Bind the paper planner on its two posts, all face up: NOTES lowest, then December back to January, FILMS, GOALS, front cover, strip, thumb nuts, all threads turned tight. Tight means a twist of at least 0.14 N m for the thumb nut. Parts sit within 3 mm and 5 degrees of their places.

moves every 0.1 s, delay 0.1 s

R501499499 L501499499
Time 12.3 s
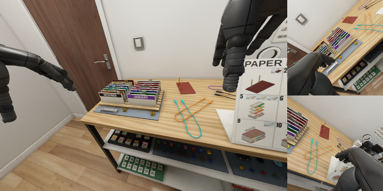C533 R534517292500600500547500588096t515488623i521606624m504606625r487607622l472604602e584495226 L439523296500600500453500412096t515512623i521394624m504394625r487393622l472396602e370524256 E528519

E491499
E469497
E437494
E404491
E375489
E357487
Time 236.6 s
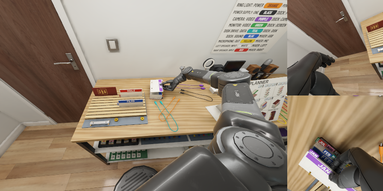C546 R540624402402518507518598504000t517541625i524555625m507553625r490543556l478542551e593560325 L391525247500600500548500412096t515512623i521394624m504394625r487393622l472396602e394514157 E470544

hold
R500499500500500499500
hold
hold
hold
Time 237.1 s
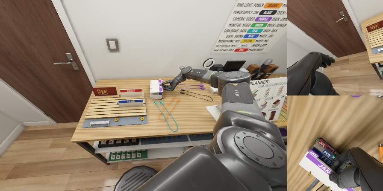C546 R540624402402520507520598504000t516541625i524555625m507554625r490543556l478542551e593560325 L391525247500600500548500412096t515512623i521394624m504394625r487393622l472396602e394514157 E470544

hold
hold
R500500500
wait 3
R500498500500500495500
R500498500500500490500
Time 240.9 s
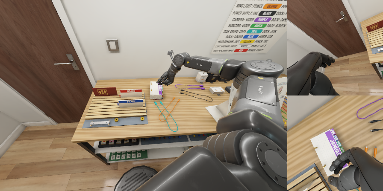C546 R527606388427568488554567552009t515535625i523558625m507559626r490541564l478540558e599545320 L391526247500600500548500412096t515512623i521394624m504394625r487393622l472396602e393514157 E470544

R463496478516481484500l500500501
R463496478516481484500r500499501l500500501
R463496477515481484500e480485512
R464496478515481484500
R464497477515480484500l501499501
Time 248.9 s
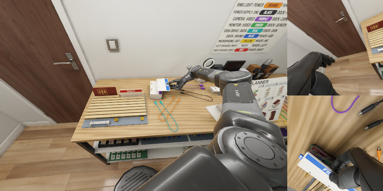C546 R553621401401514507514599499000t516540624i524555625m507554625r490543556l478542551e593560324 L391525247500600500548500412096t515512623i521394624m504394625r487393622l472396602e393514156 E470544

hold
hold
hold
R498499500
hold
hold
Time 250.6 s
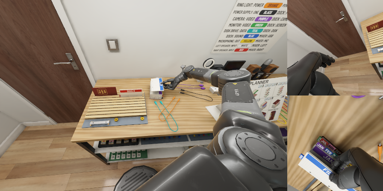C546 R540621402401515505515599505000t516540624i524555625m506553625r490543556l478542551e592559325 L391525247500600500548500412096t515512623i521394624m504394625r487393622l472396602e393514157 E470544

R498503499
R498503499
R498503500500500498500
R498502501500500497500e497495502
R499500501500500495500
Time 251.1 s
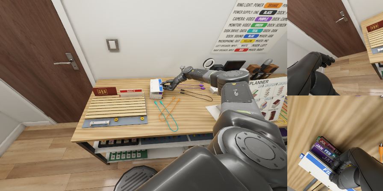C546 R540623402402517505517598505000t516540624i524555625m506553625r490543556l478542551e592559326 L391525247500600500548500412096t515512623i521394624m504394625r487393622l472396602e393514157 E470544

R499499500500500493500
R499499499500500492500
R499498500499500492500
R499498500499500494500
hold
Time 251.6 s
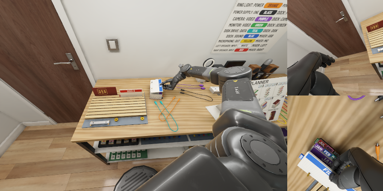C546 R540623402404528505529596504000t516540624i524555625m506553625r490543556l478542551e591555327 L391525247500600500548500412096t515512623i521394624m504394625r487393622l472396602e394514157 E470544

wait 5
R501499500
hold
hold
R500499500500500496500
R500499500500500492500
hold
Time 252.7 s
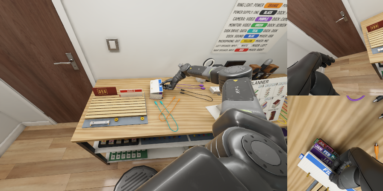C546 R540623402405532505532595504000t516540624i524555625m506553625r490543556l478542551e591554327 L391525247500600500548500412096t515512623i521394624m504394625r487393622l472396602e394514156 E470544

R500499500
R500499500500500499500
hold
hold
hold
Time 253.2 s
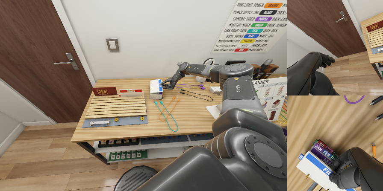C546 R540623402407536505536593504000t516540624i524555626m506554625r490543556l478542551e591553327 L391525247500600500548500412096t515512623i521394624m504394625r487393622l472396602e394514157 E470544

Rt500509497i499496499m500496498
Rt499500500i500499500m500499500
Rt500499500i500501500m500501500
Rt500498500i500502500m500501500
Ri500502499m500502499
Rt500498500i500503500m500503500
Rt500498500i500502500m500503500
Ri500501500
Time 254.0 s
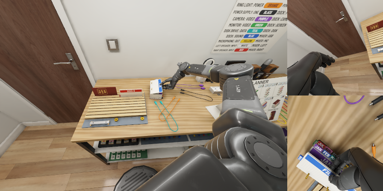C546 R540623402407536505536593504007t515536625i524559625m506558625r490543556l478542551e591553327 L391525247500600500548500412096t515512623i521394624m504394625r487393622l472396602e394514157 E470544

hold
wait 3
R503499500
R511498499
R517495499501499499500
R517490498502497498500
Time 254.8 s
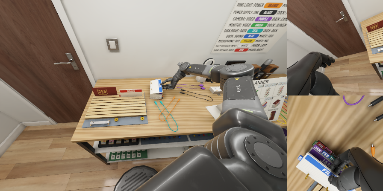C546 R543623402407536505537593504008t515536625i524559625m506558625r490543556l478542551e593553325 L391525247500600500548500412096t515512623i521394624m504394625r487393622l472396602e394514156 E470544

R504479496506493495500t500499500r500500501l500500501
R485466494510488490500r500500503l500498504
R469461493514483486500r500499503l500499503
R462466492516480484500m500501500r500498507l501498505
R460476491516479483500r500499504l500500503
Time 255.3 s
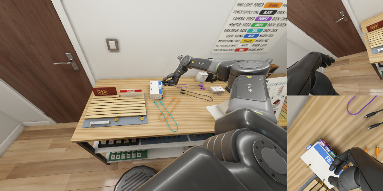C546 R539610399414551494548584526009t515535625i524559625m506558625r490542559l478541554e595545323 L391525247500600500548500412096t515512623i521394624m504394625r487393622l472396602e393514157 E470544

R460484491516480483500r500500504l500500503
R460490491517479483500r500500502l500500502
R460493491517479483500r500500502
R459494490517479483500m501500500
R460496489517480484500r500499502l501500501e479494511
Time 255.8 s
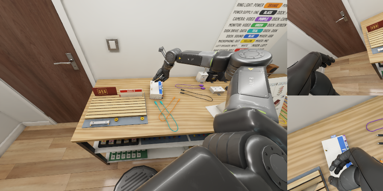C546 R519604394438577485552554566010t515535625i524559625m506559626r490541564l478540558e587538328 L391525247500600500548500412096t515512623i521394624m504394625r487393622l472396602e394514157 E470544

R460497489517480484500e477494511
R460497489517480483500l500499501e473491511
R459496489517479483500l500499501
R460497488517479483500
R460499488517479483500
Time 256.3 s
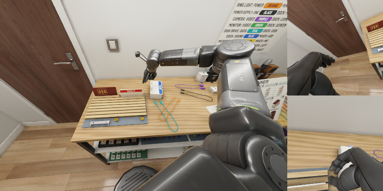C546 R500604389469595494533517593010t515535625i524559625m507559625r490540566l478539559e573533334 L391525247500600500548500412096t515512623i521394624m504394625r487393622l472396602e394514157 E470544

R461501488517479484500e464496509
R464508489516481485500e466504509
R468517490514483486500e467508508
R475522492511487489500
R483522494507491493500
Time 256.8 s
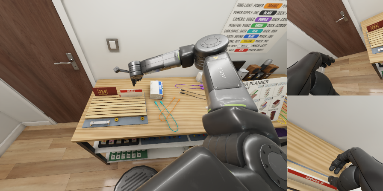C546 R483608385495599515501485599010t515535625i524559625m507559625r490540566l479539560e556534338 L391525247500600500548500412096t515512623i521394624m504394625r487393622l472396602e394514157 E470544

R492514498504495497500
R498507500
hold
hold
hold
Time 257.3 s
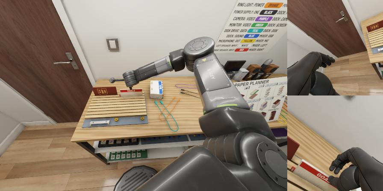C546 R479613384499598519494481598010t515535625i524559625m507559625r490540566l479539560e552536339 L392524247500600500548500412096t515512623i521394624m504394625r487393622l472396602e394513157 E470544

hold
hold
R501500500
R502500500
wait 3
R500505500
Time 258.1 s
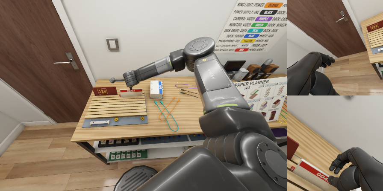C546 R480613384499598519494481598010t515535625i524559625m507559625r490540566l479539560e553536339 L392524247500600500548500412096t515512623i521394624m504394625r487393622l472396602e394513157 E470544

R500511500
R501513500
R501511501
R501509501
R500507501
